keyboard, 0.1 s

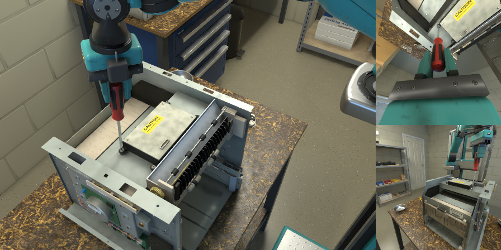R -137 443 499, -8 100 -1, 93 8 36, 27. Camera 941, 0 73 68, 100 0 0

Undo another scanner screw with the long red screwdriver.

> a1 r1 k1 e12 x10
